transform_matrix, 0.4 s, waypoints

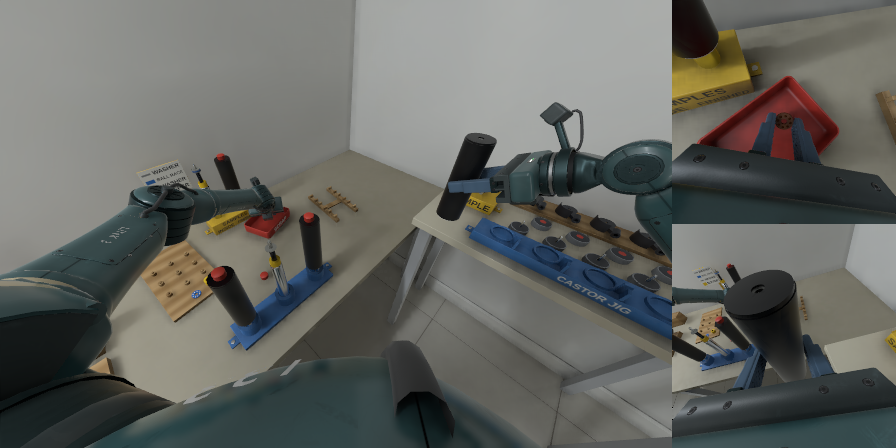R 542 -122 357, 46 73 -51, 84 -54 0, 49. L 677 440 38, 52 32 -79, 51 -86 -1, 24. Base. Head 15 43. Camera 109 21 600, 70 19 -69, 26 -97 0
right matrix: 0.275 0.842 0.464 0.542 0.425 -0.540 0.726 -0.122 0.862 -0.002 -0.507 0.357; gripper: 0.049
left matrix: 0.684 0.508 0.524 0.677 0.394 -0.861 0.321 0.440 0.614 -0.013 -0.789 0.038; gripper: 0.024
base: 0.000 0.000 0.000
head: 0.263 0.758

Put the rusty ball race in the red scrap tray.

right matrix: 0.274 0.842 0.465 0.542 0.424 -0.540 0.727 -0.122 0.863 -0.002 -0.504 0.358; gripper: 0.039
left matrix: 0.683 0.507 0.525 0.677 0.393 -0.862 0.321 0.440 0.615 -0.013 -0.788 0.026; gripper: 0.000
head: 0.261 0.757
